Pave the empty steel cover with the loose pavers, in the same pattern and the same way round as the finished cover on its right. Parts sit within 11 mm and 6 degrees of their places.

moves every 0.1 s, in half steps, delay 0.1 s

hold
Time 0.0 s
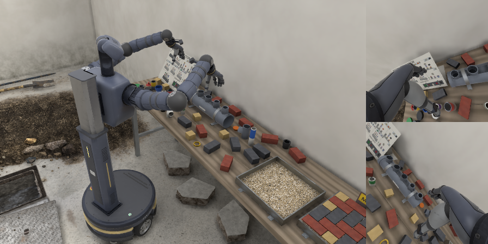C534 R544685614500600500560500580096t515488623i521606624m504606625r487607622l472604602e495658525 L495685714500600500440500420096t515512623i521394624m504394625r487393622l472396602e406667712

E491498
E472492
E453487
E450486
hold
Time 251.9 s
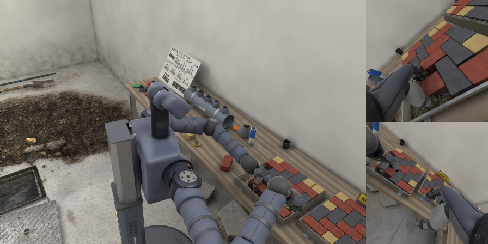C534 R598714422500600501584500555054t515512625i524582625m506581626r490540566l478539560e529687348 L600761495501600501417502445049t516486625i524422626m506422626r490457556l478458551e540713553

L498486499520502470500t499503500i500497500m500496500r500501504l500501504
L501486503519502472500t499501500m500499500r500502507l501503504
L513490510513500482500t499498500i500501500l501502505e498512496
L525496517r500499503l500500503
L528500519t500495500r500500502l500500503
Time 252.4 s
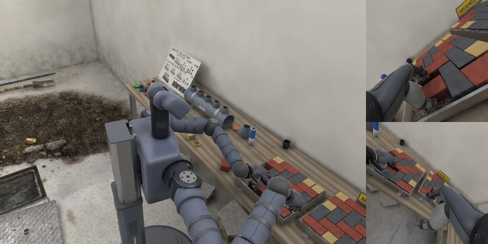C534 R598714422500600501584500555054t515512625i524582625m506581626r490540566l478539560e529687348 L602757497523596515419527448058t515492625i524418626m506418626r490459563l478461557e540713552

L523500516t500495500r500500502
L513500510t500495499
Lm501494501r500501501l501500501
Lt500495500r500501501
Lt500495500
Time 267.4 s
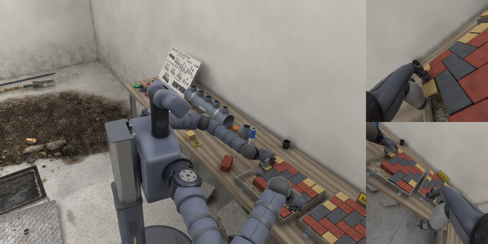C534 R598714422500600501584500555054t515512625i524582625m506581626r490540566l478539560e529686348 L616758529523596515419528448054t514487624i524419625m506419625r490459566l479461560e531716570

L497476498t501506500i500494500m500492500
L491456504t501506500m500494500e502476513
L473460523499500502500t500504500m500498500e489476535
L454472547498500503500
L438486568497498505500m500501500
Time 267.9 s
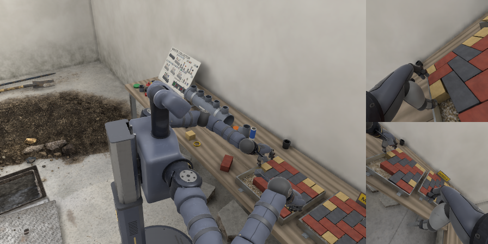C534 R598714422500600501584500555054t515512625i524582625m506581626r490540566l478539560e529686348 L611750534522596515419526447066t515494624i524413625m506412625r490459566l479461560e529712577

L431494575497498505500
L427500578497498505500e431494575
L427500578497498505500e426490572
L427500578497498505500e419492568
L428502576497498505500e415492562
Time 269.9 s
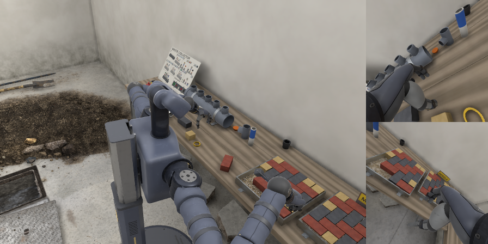C534 R598714422500600501584500555054t515512625i524582625m506581626r490540566l478539560e529686348 L532749617505600504420506440066t515494624i524413625m506413625r490459566l479461560e431687607

L428502576497498505500
L427500578497498505500e453478473
L430502577497498505500e463482476
L437510570e472488481
L446522557498500503500
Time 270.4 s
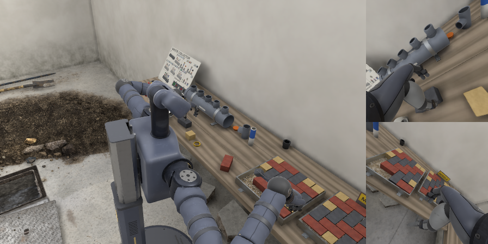C534 R598714422500600501584500555054t515512625i524582625m506581626r490540566l478539560e529686348 L513751637501600501421501439066t515494624i524413625m506413625r490459566l479461560e419680600

L463528541498500503500
L476530525
L490516510
L497504501
hold
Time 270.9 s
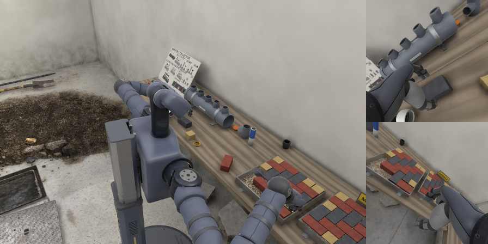C534 R598714422500600500584500555054t515512625i524582625m506581626r490540566l478539560e529685348 L507756643500600500421500439066t515494624i524413625m506413625r490459566l479461560e418680600

L500500500
L500504500
L502520501
L502534501t500495500i500505500m500505500
L500532500500502500500t500488500i500512500m500512500
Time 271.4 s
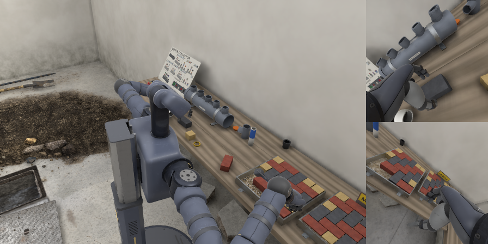C534 R598714422500600501584500555054t515512625i524582625m506581626r490540566l478539560e529685348 L507760644500600500421500439064t515493624i524414625m506414625r490459566l479461560e419680601

L500522500i500512500m500512500
L500512500t500489500i500512500m500512500
Lt500502500i499500500m500505500
Lt501491499i499504499m500503499r500500499l500500499
Lt502473494i498512497m500511496r500500497l500500498
Lt504458486i498521495m499518493l501500497
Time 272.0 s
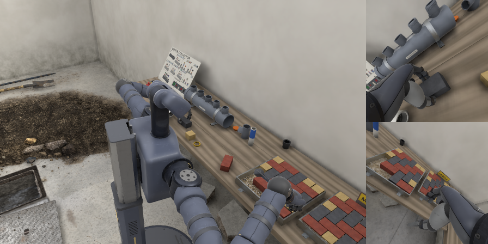C534 R598714422500600501584500555054t515512625i524582625m506581626r490540566l478539560e529685348 L507762644500600500420500440045t515484625i524425625m506425625r490459566l479461559e420681602

Lt504457485i498522495m499520493r500500497
L501496498t504456483i498524493m499522492r500500497l501499497
L507476492500502500500
L515456483500506500500r500500497l500500498
L528440463500514500500m500523492l500500498
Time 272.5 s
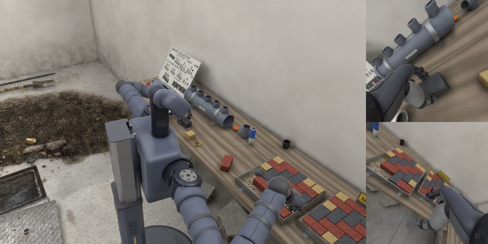C534 R598714422500600500584500555054t515512625i524582625m506581626r490540566l478539560e529685348 L508760642499600500420499441042t515482624i523425625m506425625r490460561l479460555e419680601

L541436445500520500500m500522492r500499497l500500498
L553444429500526500500t504458484i498524494l500499498
L561458420500530500500t504459485i498523494m499522493r500499498l500499498
L565476413498534499500
L566488411498534499500t504461486i498522494m499521493r500499498l500499499
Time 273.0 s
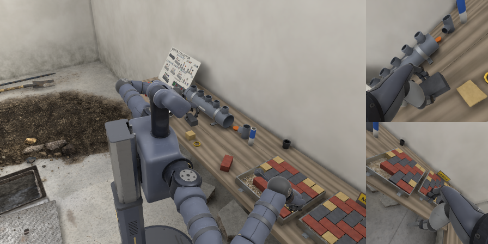C534 R598714422500600500584500555054t515512625i524582625m506581626r490540566l478539560e529685348 L521747625499600500408500460042t515482624i524425625m506425625r490459558l478459552e423682603

L566494411500534500500t504462487i498521495m499520493l500499499
L567496409500534500500t504463488r500499499
L567496409500534500500i497520495m499519493r500499499
L566496411498534499500
L566494411498534499500t503464488
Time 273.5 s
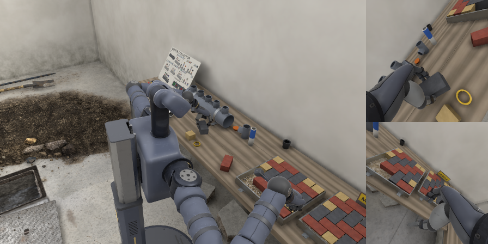C534 R598714422500600500584500555054t515512625i524582625m506581626r490540566l478539560e529685348 L539746601499600500400499491042t515482624i524425625m506425625r490457556l478458551e438690610

L566494411500532500500m500518494
L567494409501532498500
L567494409499534497500t503463488m500519494e593526510
L567494412498534499500e599522504
L566494411500534500500
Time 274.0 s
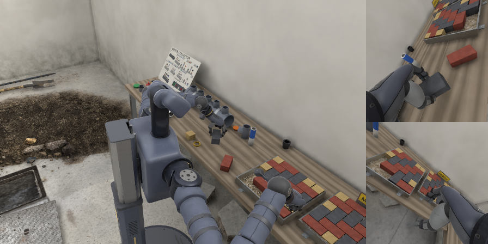C534 R598714422500600500584500555054t515512625i524582625m506581626r490540566l478539560e529686348 L557746577500600500403500523042t515482624i523425625m506425625r490457556l478458551e463698614

L564496410500534500500
L566494411498534499500
L566494411498532499500
L566494411501532498500
L566494411501534498500
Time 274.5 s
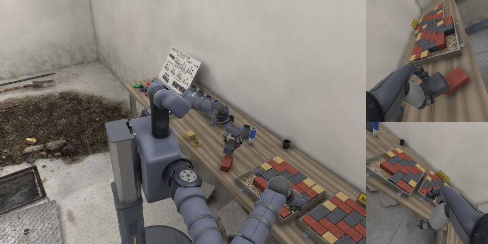C534 R598714422500600500584500555054t515512625i524582625m506581626r490540566l478539560e529686348 L575745553499600500414499552042t515482624i523425625m506425625r490457556l478458551e491705608

L564494410498534499500e599502453
L566494411498534499500
L565494413499532497500
L559500419501530498500
L550506430500526500500
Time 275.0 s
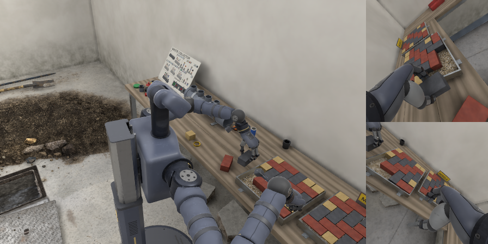C534 R598714422500600500584500555054t515512625i524582625m506581626r490540566l478539560e529686348 L593744528500600500435500576042t515482624i523425625m506425625r490457556l478458551e517706592

L536514449500518500500
L524516467499512497500
L511510485
hold
L497496501500500500500
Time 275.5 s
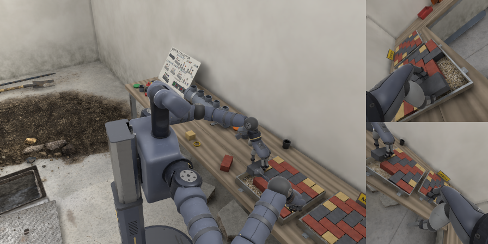C534 R598714422500600500584500555054t515512625i524582625m506581626r490540566l478539560e529686348 L600748518500600500445500584042t515482624i523425625m506425625r490457556l478458551e524708584

hold
hold
L500496500
hold
L500500500
L500504500
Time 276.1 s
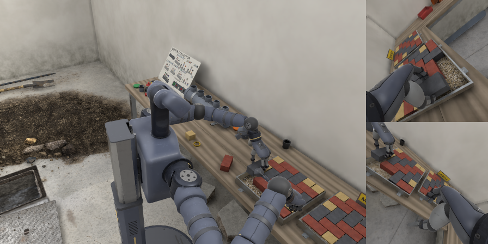C534 R598714422500600501584500555054t515512625i524582625m506581626r490540566l478539560e529686348 L600748518500600500445500584042t515482624i523425625m506425625r490457556l478458551e524708584

L500508500500502500500
L500508500
L500510500
L498510499
L498508499
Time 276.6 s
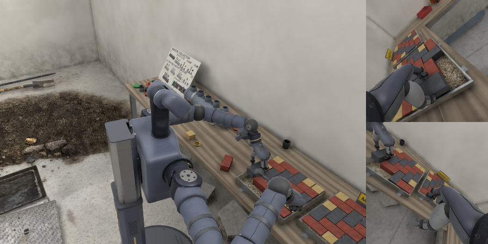C534 R598714422500600501584500555054t515512625i524582625m506581626r490540566l478539560e529686348 L600751518500600500446500584042t515482624i523425625m506425625r490457556l478458551e524710584

L500506500
L500508500
L500508500
L500508500
L500510500t501481496i500510498m499510497
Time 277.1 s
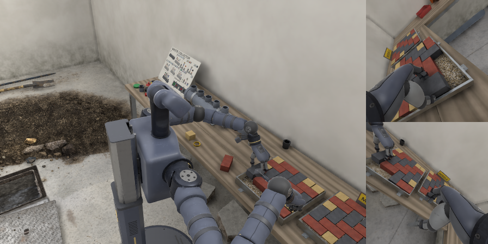C534 R598714422500600501584500555054t515512625i524582625m506581626r490540566l478539560e529686348 L601754518500600500446500584042t515482624i523425625m506425625r490457556l478458551e524712583

L500508500t501500500i500501500m500501500
L500502500t500501500i500498500m500499500
Lt500502500i499497500m500497500
Lt500502500i500495500m500496500
Lt500507500i500491500m500493500r500501502l500501501
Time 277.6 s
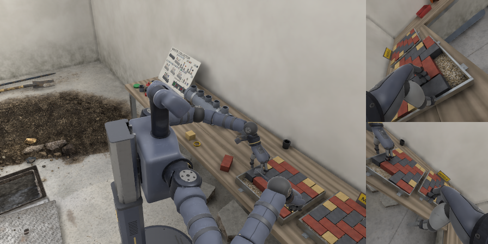C534 R598714422500600501584500555054t515512625i524582625m506581626r490540566l478539560e529686348 L601755518500600500446500584048t515486625i523424625m506423625r490457556l478458551e524712583

Lt500504500i500491500r500503503l501503503
L500502500t500501500i500492500m500494500r500502506l501502505
Lm500494500r500501504
Lt500498500i500499500m500494500l500500502
Li500502500r500500502l500500502
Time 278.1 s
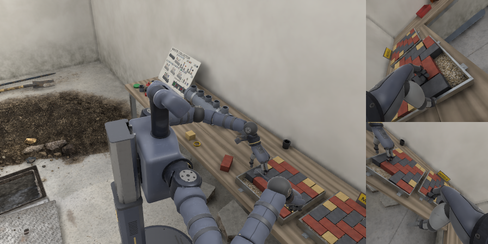C534 R598714422500600501584500555054t515512625i524582625m506581626r490540566l478539560e529686348 L601755518500600500446500584058t515489625i523414625m506417625r490460561l479461556e524712583

Li500503500m500497501
Lm500499501r500500502
Li500503500r500500502l500500502
Lt500502500i500499500m500497501r500500502
L493492508t500506500i500496500m500493500r500500502
L482476519m500492500l501500501e487482522
L466468535m500497500
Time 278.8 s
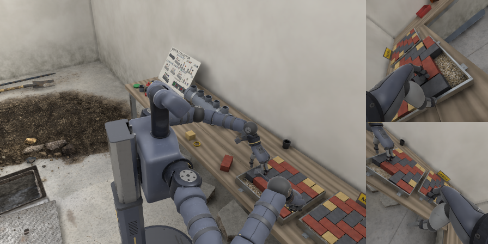C534 R598714422500600501584500555054t515512625i524582625m506581626r490540566l478539560e529686348 L600754519500600500446500584064t515491625i523414625m506411625r490460565l478461559e522711585

L448474553m500502500
L436484567
L428494576
L424500579m500501500
L423500578499502502500e411488554
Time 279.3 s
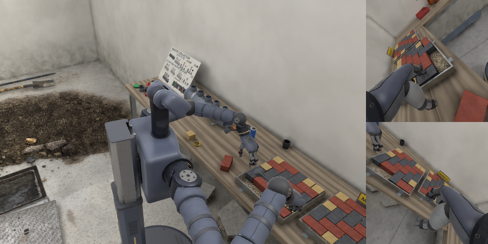C534 R598714422500600501584500555054t515512625i524582625m506581626r490540566l478539560e529686348 L584749536500600500446500584066t515494625i523413625m506412625r490460566l479461559e504710601

L423500578
L424500579
L424502579
L424500579
L424500579502502501500
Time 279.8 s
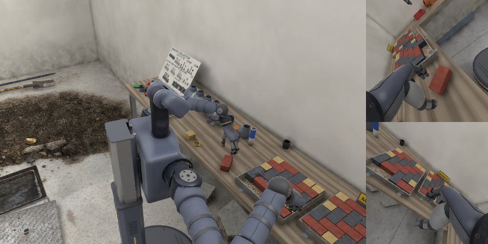C534 R598714422500600501584500555054t515512625i524582625m506581626r490540566l478539560e529686348 L563749557500600499446500584066t515494625i523413625m506412625r490460566l479461559e478706611

L424500579
L424500579
L423502578
L423502578
L425500577
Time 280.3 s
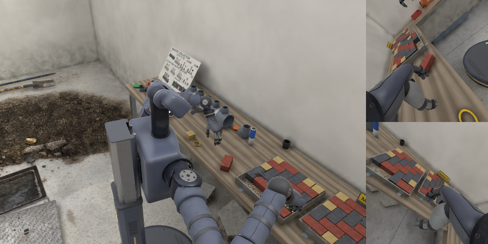C534 R598714422500600501584500555054t515512625i524582625m506581626r490540566l478539560e529686348 L542750578500600500447500585066t515494625i523413625m506412625r490460566l479461559e452698613

L427500578
L424502579499502502500
L427508573
L437516565
L452524551
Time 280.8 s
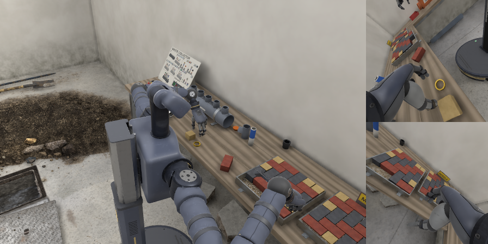C534 R598714422500600501584500555054t515512625i524582625m506581626r490540566l478539560e529686348 L522751599500600499448500585066t515494625i523413625m506412625r490460566l479461559e436689609

L467530534
L483526518
L494512506
hold
hold
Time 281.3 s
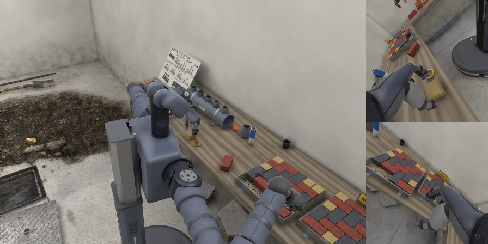C534 R598714422500600501584500555054t515512625i524582625m506581626r490540566l478539560e529686348 L516756605499600499448500585066t515494625i523413625m506412625r490460566l479461559e434687609

L502520501
L502540501t500496500i500505500m500504500
L500540500500498500500t500488500i500512500m500512500
L500526500i500512500m500512500
L500512500t500489500i500512500m500512500
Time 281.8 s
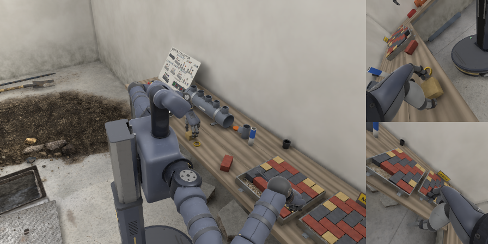C534 R598714422500600500584500555054t515512625i524582625m506581626r490540566l478539560e529686348 L516763605499600499447500585051t515487625i523421625m506420626r490460566l479461559e435689609

Lt500495500i500501500m500505500
L500502500t501486498i499506499m500506498r500500499l500500499
Lt503469492i499514497m500514495r500500497l500500498
Lt504456484i498522494m499520492l500500497
Lt504458484r500500497
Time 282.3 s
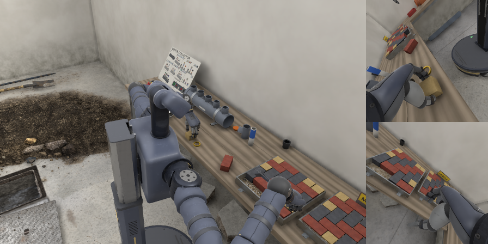C534 R598714422500600501584500555054t515512625i524582625m506581626r490540566l478539560e529686348 L516763605499600500447500585043t515482625i524425625m506425625r490460564l479461558e436689609

L501498498t504456483i498525494m499524492r500500497l501499497
L504480493
L512460484i498525493r500500497l501499498
L525448466t504457483i497524493m499523491l500500498
L536448447t504459485i497522494m499521492r499499497l500500498
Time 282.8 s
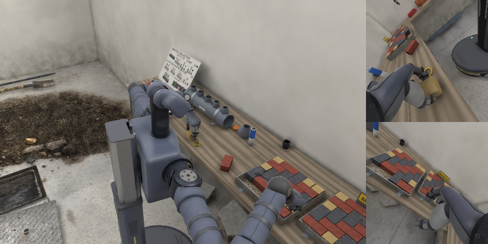C534 R598714422500600500584500555054t515512625i524582625m506581626r490540566l478539560e529686348 L518758603499600500447500585042t515482625i524426626m506425626r491460560l479460554e435689609

L548464429t504462487i498521495m500520493l500500498
L558478420t503463488i499520495m500519494l500499498
L561486415r500499499
L560488412t503464489i498519495m499518494r500499499l500499499e559528514
L560490412t503465489r500499499
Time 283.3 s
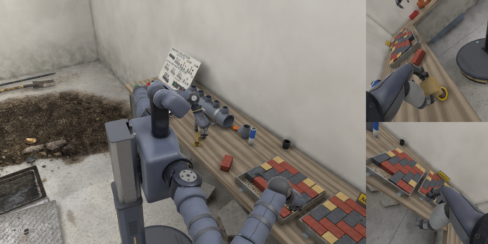C534 R598714422500600500584500555054t515512625i524582625m506581626r490540566l478539560e529686348 L532751583499600500447500585042t515482625i524426626m506425626r490459557l479459551e447696612

L560488412r500499499
L559490414r500499499
L559490414
L559490414
L560490412501498498500
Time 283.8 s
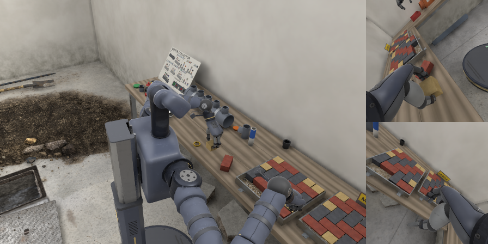C534 R598714422500600500584500555054t515512625i524582625m506581626r490540566l478539560e529686348 L549749559499600500447500585042t515483624i523425626m506425626r490457556l478459551e469704613

L560490412e595516484
L559490414e597512476
L559492414e597512468
L559492414e597510461
L559492414e592508456
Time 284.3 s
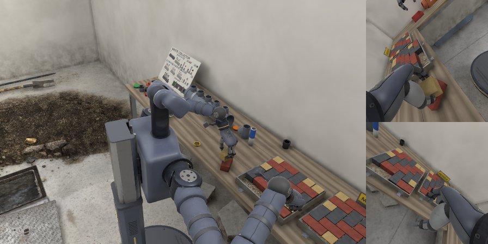C534 R598714422500600500584500555054t515512625i524582625m506581626r490540566l478539560e529686348 L565747536499600500446499584042t515483624i523425626m506425626r490457556l478459551e496708605

L560492412e588506452
L558494411e585506445
L559492414e582502439
L559494414e578498434
L558498416498498499500e570498432
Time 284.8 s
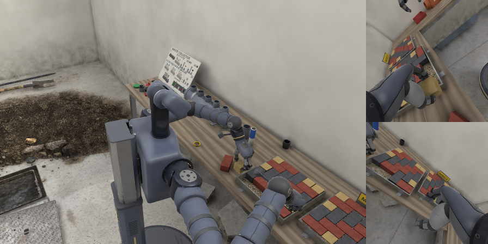C534 R598714422500600500584500555054t515512625i524582625m506581626r490540566l478539560e529686348 L581745512499600500446499584042t515483624i523425626m506425626r490457556l478459551e519709589

L552504422e560500433
L546512432e547504439
L535518448e534508450
L524518467e518508469
L511512485
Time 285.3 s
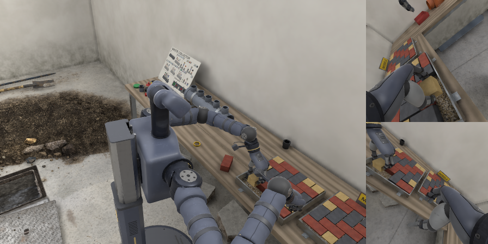C534 R598714422500600501584500555054t515512625i524582625m506581626r490540566l478539560e529686348 L594748494499600500446500584042t515483624i523425626m506425626r490457556l478459551e531710574

hold
hold
hold
L500504500
L500512500500498500500
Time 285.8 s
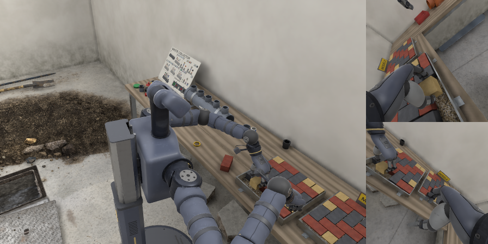C534 R598714422500600501584500555054t515512625i524582625m506581626r490540566l478539560e529686348 L595749493500600500446500584042t515483624i523425626m506425626r490457556l478459551e531710574

L499532502
L499546502
L499544502
L500532500t501473493i499515497m500514496
L500518500t500490499i500505499m500505499
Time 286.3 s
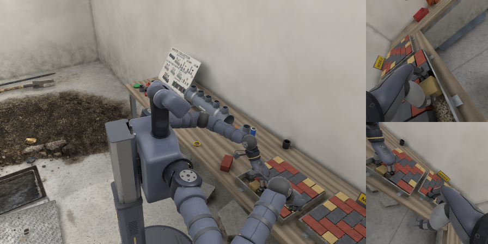C534 R598714422500600501584500555054t515512625i524582625m506581626r490540566l478539560e529686348 L595759493499600500445500583042t515483624i523425626m506425626r490457556l478459551e530716573

L498508499t500501500i500499500m500499500
Lt500501500i500497500m500498500
L500502500498500499500t500502500i500496500m500497500
L499496502489500491500t501503500i500496500m500496500
L499488502475500483500t501506500i500494500m500494500r500502503l501502502
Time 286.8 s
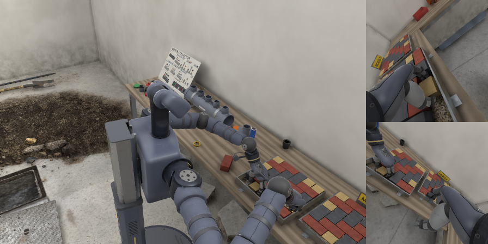C534 R598714422500600501584500555054t515512625i524582625m506581626r490540566l478539560e529686348 L595761493501600498445502583049t515487625i524422626m506423626r490457556l478459551e528717574

L499486502470500480500t500504500i500497500m500496500r500502506l500502505
L500488500472500481500t500501500m500499500r500502506l500501504
L507492488481500489500t500498500r500500503l500501503
L517498475r500500502l500500502
L519500472498502499500t499496500r500500502
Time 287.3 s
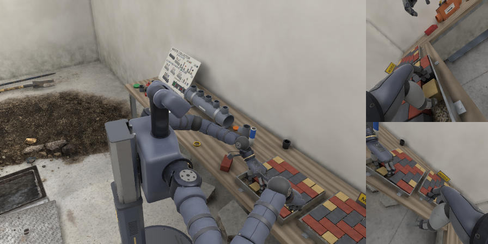C534 R598714422500600500584500555054t515512625i524582625m506581626r490540566l478539560e529686348 L596758491514596477447527580057t515490625i524418626m506419626r490460562l478461556e523724577

L513500478l501500502
L507500488m500495501r500500502l501500502
Lm500491502r500500502
Lm500490502r500500502l500500502
Lt500498499m500495500
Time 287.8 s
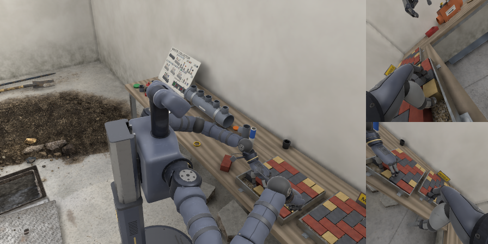C534 R598714422500600500584500555054t515512625i524582625m506581626r490540566l478539560e529686348 L599757487515596476448528581055t515488625i524418626m506419625r490460565l479461558e525724574

L500498500t500503500i500496500m500492500
L498478503t501505500i500494500m500492500e505482507
L495458509500498500500t501506500i500495500m500497500
L483458529503490502500m500501500
L467472553507484504500m500503500
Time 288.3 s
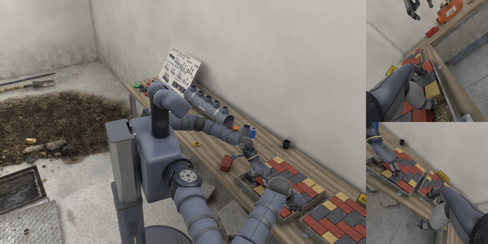C534 R598714422500600501584500555054t515512625i524582625m506581626r490540566l478539560e529686348 L598752488515596477447527580067t515493624i524413626m506410626r490460566l479461560e524720578

L457486574509478508500
L451494585509474508500
L448498585509472508500
L448502585510472510500
L448502585509472512500
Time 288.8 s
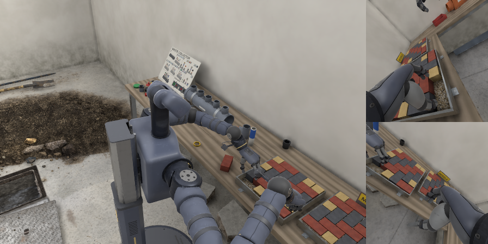C534 R598714422500600501584500555054t515512625i524582625m506581626r490540566l478539560e529686348 L585749509513598488428517567067t515494624i524413626m506412626r490460566l479461560e510717594

L449500588507472511500e436478551
L449502588507472511500
L450504586507474511500
L453512577507476511500
L462520566506480510500
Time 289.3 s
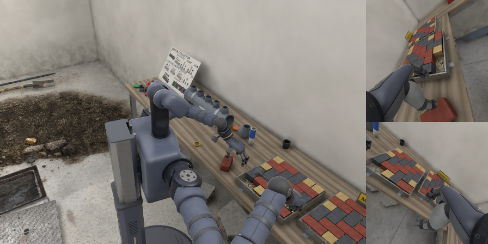C534 R598714422500600501584500555054t515512625i524582625m506581626r490540566l478539560e529686348 L571750533505600497412505547067t515494624i524413626m506413626r490460566l479461560e492712606

L473528547505486507500
L483528529501490505500
L492518514
L498506503
hold
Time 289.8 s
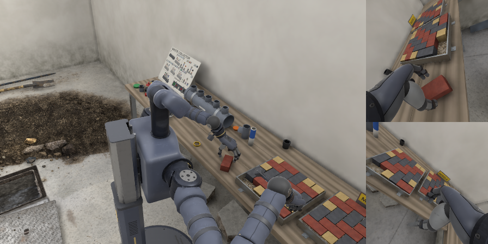C534 R598714422500600501584500555054t515512625i524582625m506581626r490540566l478539560e529686348 L566756542500600499408500538067t515494624i524413626m506413626r490460566l479461560e485713608

hold
L501518498
L501534498t500495500i500503500m500504500
L500536500t500487500i500511500m500512500
L502524501i500511500m500512500
L500512500t500489500i500512500m500513500
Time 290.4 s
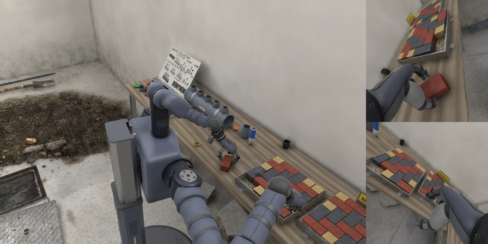C534 R598714422500600501584500555054t515512625i524582625m506581626r490540566l478539560e529686348 L566762542499600499408500538051t515486624i524420626m506420626r490460566l479461560e485715607

Lt500501500i500501500m500501500
L500502500t501485497i499506498m500507497r500500498l500500499
Lt503467491i498514496m500514494r500500497l501500497
Lt504456485i498520495m499520492
Lt504458485r500500497l501499497
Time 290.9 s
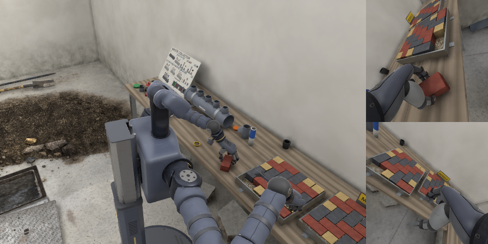C534 R598714422500600501584500555054t515512625i524582625m506581626r490540566l478539560e529686348 L566763542499600499408500538043t515483624i523425625m506425625r490460564l479461558e485716607

L501496498t504456483i498522494m499523492r500500497
L504480493500494500500r500500497l500500498
L508460486501490498500r500500497l500500498
L515446474501482498500e543484490
L522444462500474500500r500499497l500499498e559490481
